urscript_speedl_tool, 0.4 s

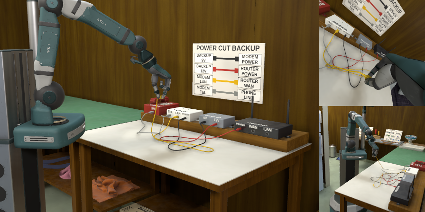R 6 220 1517, -3 100 -6, 93 5 36, 0, tips 16 36 124, 16 56 126, 7 45 63. Base. Camera 453, 0 17 99, 100 1 0

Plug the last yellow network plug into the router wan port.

speedl(in_tool([-0.148, 0.080, 0.014, -0.09, 0.20, 0.55]), a=5)
rq_move(255)
set_thumb([0.000, 0.000, 0.000])
set_index([0.000, 0.000, 0.000])
set_middle([0.000, 0.000, 0.000])
set_base([0.000, 0.000, 0.000])
